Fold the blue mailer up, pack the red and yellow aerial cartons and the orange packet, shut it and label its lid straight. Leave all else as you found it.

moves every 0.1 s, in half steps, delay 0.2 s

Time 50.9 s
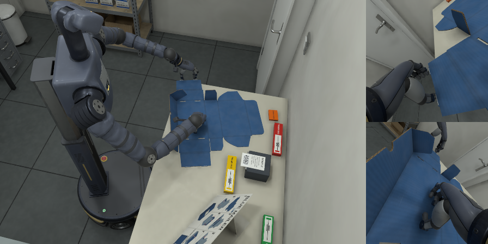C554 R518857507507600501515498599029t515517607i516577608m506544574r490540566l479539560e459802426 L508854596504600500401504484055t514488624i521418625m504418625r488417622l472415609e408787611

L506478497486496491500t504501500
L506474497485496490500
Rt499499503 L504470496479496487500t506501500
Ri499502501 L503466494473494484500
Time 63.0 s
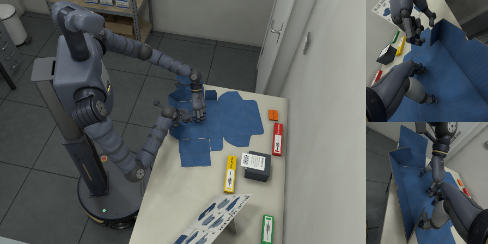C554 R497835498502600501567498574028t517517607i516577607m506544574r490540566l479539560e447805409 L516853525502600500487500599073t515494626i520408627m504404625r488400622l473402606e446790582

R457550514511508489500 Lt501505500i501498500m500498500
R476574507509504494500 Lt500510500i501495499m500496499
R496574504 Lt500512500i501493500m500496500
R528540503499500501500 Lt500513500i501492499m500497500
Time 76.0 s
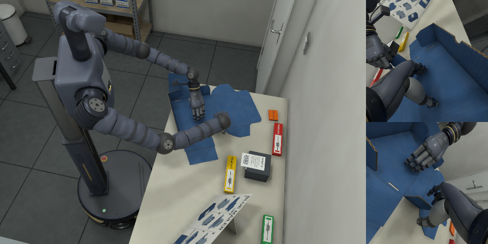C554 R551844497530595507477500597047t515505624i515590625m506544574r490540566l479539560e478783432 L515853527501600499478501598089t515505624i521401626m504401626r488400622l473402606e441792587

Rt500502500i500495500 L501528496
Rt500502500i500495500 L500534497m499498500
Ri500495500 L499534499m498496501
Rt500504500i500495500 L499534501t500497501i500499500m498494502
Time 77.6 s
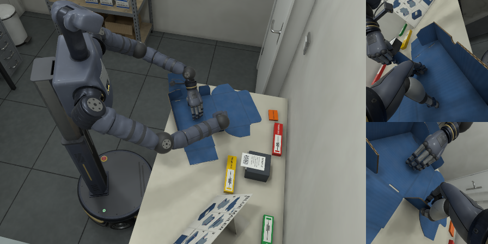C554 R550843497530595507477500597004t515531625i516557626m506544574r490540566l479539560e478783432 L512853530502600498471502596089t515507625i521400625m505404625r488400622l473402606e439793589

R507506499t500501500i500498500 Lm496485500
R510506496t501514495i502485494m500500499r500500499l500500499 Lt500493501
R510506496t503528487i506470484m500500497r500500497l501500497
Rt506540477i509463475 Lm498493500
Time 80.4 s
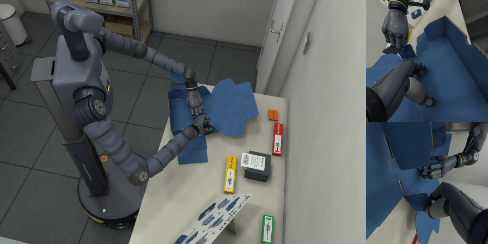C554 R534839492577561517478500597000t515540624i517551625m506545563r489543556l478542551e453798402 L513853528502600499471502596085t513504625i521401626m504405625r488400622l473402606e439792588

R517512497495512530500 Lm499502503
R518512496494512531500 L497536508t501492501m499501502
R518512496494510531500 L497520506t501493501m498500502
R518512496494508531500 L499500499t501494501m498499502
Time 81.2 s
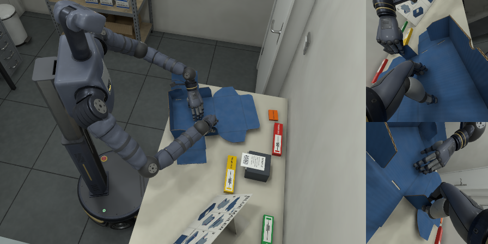C554 R540842491550586505490500599000t515540624i517551625m506545563r489543556l478542551e462795410 L512852528500600500465500594079t515497626i521401626m502404628r488400622l473402606e439792589

R508502500497500520500 L489500477500464500500t500505499m501498499
R504502501498500507500 L492500477500466500500m501498499
L489500474500466500500m501499499e485516493
L488500473500464500500
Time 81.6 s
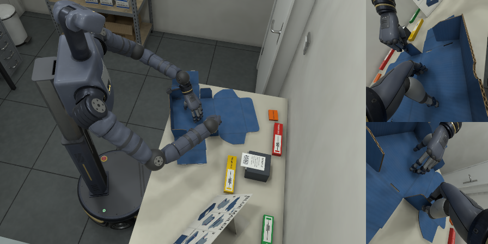C554 R541843490534594503490501600000t515540624i517551625m506545563r489543556l478542551e469791416 L510852523500600500442500581089t515505625i521401626m503401626r488400622l473402606e434795589

L489500474500464500500
L490500476500466500500
L490500479500466500500
L489502477500464500500
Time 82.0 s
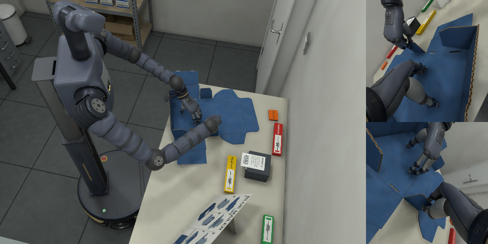C554 R541843490534594503490500600000t515540624i517551625m506545563r489543556l478542551e469791417 L508852517500600500422500563090t515506624i521401626m504401625r488400622l473402606e430800586

L488502476500464500500
L489502474500466500500
L496510484501478499500
L500522494501492499500
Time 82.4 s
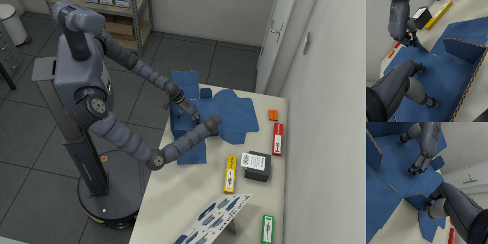C554 R541843491534594503490500600000t515540624i517551625m506545563r489543556l478542551e469791417 L506852513499600500410500543090t515506624i521401626m504401625r488400622l473402606e426806579

L501530499
L500536500
L499538501m500497501
Rt504537479i509459472 L497538503t501497501
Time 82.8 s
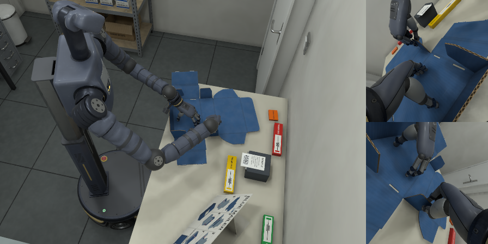C554 R541843490534594503490501600000t515540624i517551625m506545563r489543556l478542551e469791417 L506853510502600499406502534090t514508624i521401626m504404625r488400622l473402606e424808574

Lt501496501m501494501
Lt502494502m501493502
R504504499 Li499499499m501491502
R496498493500502500500 Lt502493501m501491502
R485490487500504497500 Lt502492501m501490502
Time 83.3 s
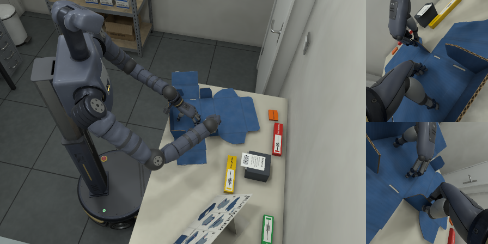C554 R540843491534594503490500600000t515540624i517551625m506545563r489543556l478542551e469791417 L506853510502600499406502534091t514509624i521401626m504405624r488400622l473402606e424809574

R476488487502504490500 Lm501489502
R470494490502502482500 Lt502491502m500488502
R470500495500500477500 Lt502490503i501500501m500487502
R472506497500500475500 Lt502490502m500486501
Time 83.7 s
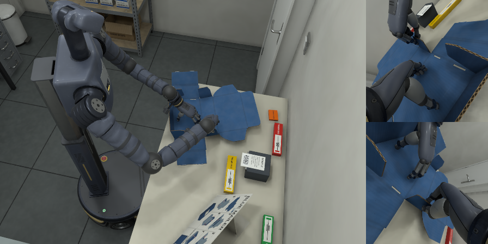C554 R537840489538592503493500600000t515540624i517551625m506545563r489543556l478542551e466792411 L506853510503600499406503534092t515509623i520400625m504405624r488400622l473402606e424809574

R475512497500500472500 Lt502490502
R475516497502498470500 Lt502489502i500501500m501485501
R473518495502498470500 L497540503m501485500
R472522497500500472500 Lm501484500
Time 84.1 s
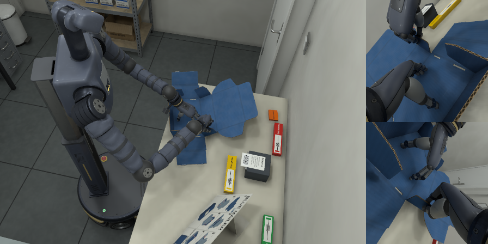C554 R533839488554584504493500600000t514540624i517551625m506545563r489543556l478542551e457796404 L506853510503600499406503534091t514508624i521400626m504404625r488400622l473402606e424809574

R470528495500500472500 Lt503489502
R468532495499500473500 Lt503488502m500487500
R476530495497500483500t508538478i509460473
R489528497499500496500 Lm500491500
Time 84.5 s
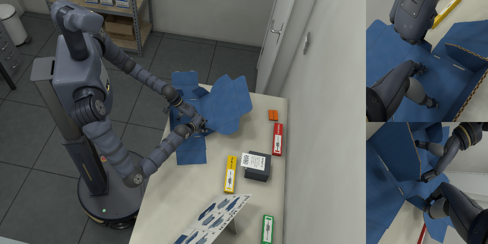C554 R529838488574567506493499600000t513540624i517551625m506545563r489543556l478542551e446802401 L506853510503600499406503534092t514507624i521401626m504400625r488400622l473402606e424809574

Lm500495500
Lt504489502m500497500
Lm500498500
R492528494496500513500 Lm500499501
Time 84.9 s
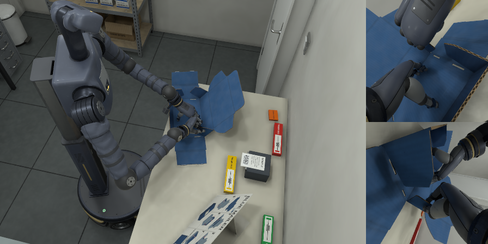C554 R525839488582557506493499600000t512540623i517551626m506545563r489543556l478542551e439805400 L506853510502600500406502534094t514506624i521401626m504394625r488400622l473402606e424809574

R480530494495500521500 Lt505488503m500501501
R475534494494500528500 Lt505487503m500502501
R476536495494500534500 Lm500503501
R479536495495500535500 Lm500504501
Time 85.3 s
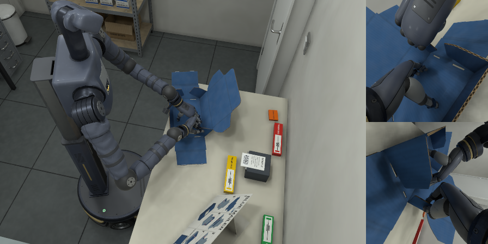C554 R523840488579561506493499600000t512540623i517552626m506545563r489543556l478542551e440804399 L506853510502600500406502534094t514507624i521401626m504394625r488400622l473402606e424809574

R485536496495500535500 Lm500505501
R492532497495500535500 Lt506486502m500506502
R497526497497500537500 Lm500507502
R501522499497500528500 Lt506485502m500508502
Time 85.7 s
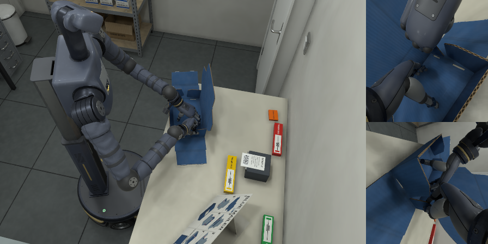C554 R516844487564577505493500600000t511541623i517551626m506545563r489543556l478542551e443802398 L506853510502600500406502534094t514507624i521401626m504395624r488400622l473402606e425808574

Lt506484502m500509502
R499522499 Lm500510502
Lt506483502m500511502
L496536504t506482502
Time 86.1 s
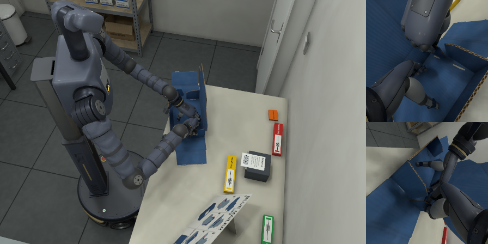C554 R516844487551586504493499600000t511541623i517551626m506545563r489543556l478542551e448799399 L506853510502600500406502534095t514508624i521401626m504396624r488400622l473402606e425808574

R499524499 L496502504t506482503m500512503
R499528499 L496456507t506481503i499499499m500513502
L496418513500504503500t502494501m500511501
L493400521499508501500t497509499m500497499
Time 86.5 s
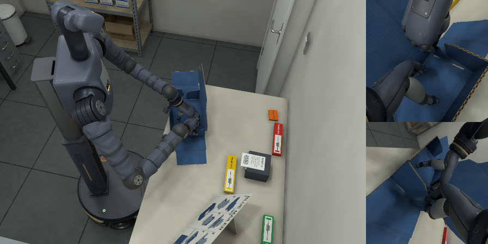C554 R516845487551586504493499600000t511541623i517551626m506545563r489543556l478542551e448800399 L505852510500600500406500534078t519495626i521401626m504404626r488400622l473402606e424808574

L491408534499512499500t495513499i501500501m500493499e515470550
L492418547499514499500t496506499i501505501m500502499r500502500l500503501
L495434566497516497500t498493499i500513501m500511500r500510500l500510504
L496450582496518496500t499492499i500511500m500511500r500511500l500512503
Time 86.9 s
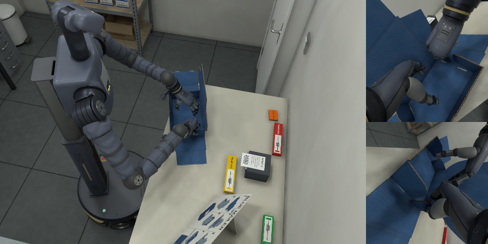C554 R516845487551586504494499600000t510541623i517551626m506545563r489543556l478542551e448800399 L503831516501600500409501540085t516502625i521400625m504403626r488400622l473402606e427804582

L497460595493518493500t500493499i500509499m500505499r500511500l499506501
L499466599493520493500t500501500i500499500r500508500l500502500
L500468600494520491500t500487499i500506500m500506499
L501468602494518491500t500496500i500504500m500503501l500501500
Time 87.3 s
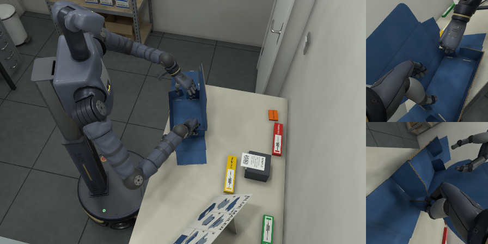C554 R516845487551586504493499600000t510541623i517551626m506545563r489543556l478542551e448800399 L501821531505600496414506550065t515494625i521413626m504415625r488412622l473415610e422795598

L500474600490512493500t500497500i500503500m500501501
L500480600485504493500i500501500
L500490583483496494500
L502502562483490497500
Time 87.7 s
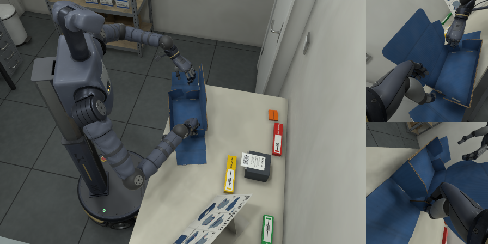C554 R516845487551586504493499600000t510541623i517551626m506545563r489543556l478542551e448800399 L501813555512599489422516561056t515488625i521417626m504418626r488417622l473416609e411782614

L502510551480484500500
L502514551479478501500
L502516551477474500500
L504518552476474498500
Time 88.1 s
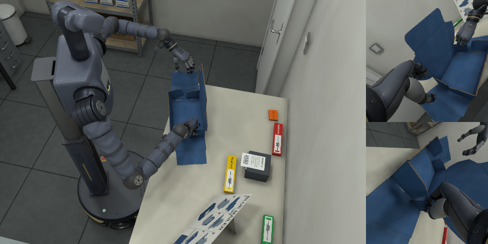C554 R516845487551586504494499600000t510541623i517551626m506545563r489543556l478542551e448800399 L500812568516596478419525552056t515489625i521418626m504417626r488417622l473416609e400776620

L502518551476474498500
L502520551476472501500
L502520551476472501500
L502518551476474498500
